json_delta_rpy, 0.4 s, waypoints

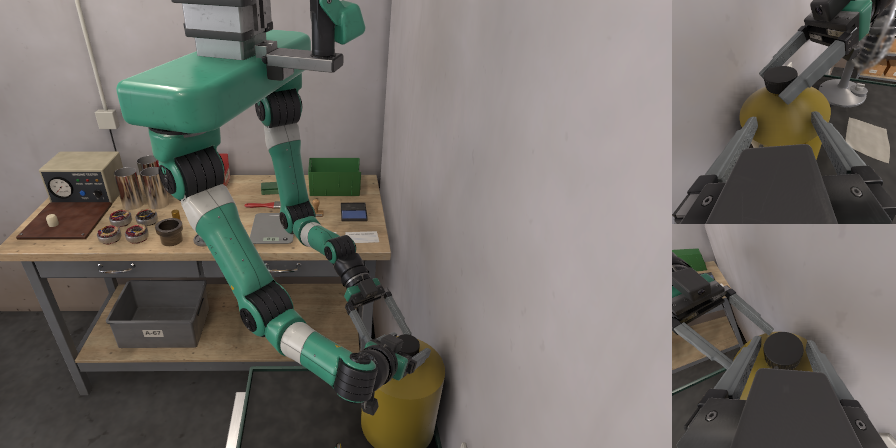R 455 -192 259, 23 85 -48, 97 -26 0, 66. L 408 -159 228, 68 -61 -41, -67 -74 0, 80. Base. Camera 534 -895 1002, -27 80 -54, 95 33 1

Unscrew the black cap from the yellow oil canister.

{"right": {"position": {"x": 1.2, "y": -1.0, "z": 0.4}, "rotation": {"roll": 0.2, "pitch": -0.3, "yaw": -18.9}}, "left": {"position": {"x": 0.1, "y": 1.3, "z": -4.7}, "rotation": {"roll": 0.7, "pitch": 0.5, "yaw": 0.1}}, "base": {"forward": 0.0, "left": -0.1, "turn_left": 0.0}}
